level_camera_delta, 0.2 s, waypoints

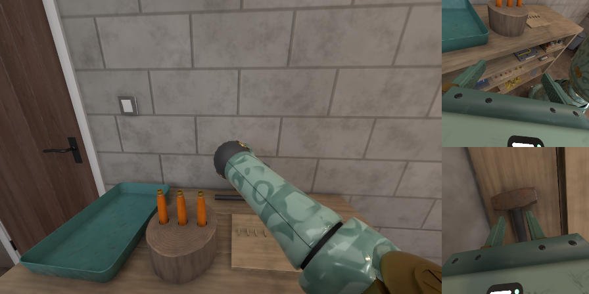R 148 440 645, 27 96 12, -6 14 -99, 40. L -373 354 21, 60 42 68, 74 3 -67, 110. Base. Head -48 19. Camera 501, 0 32 95, 100 0 0

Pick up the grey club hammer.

R488519503499501500500 B500500500 E500501
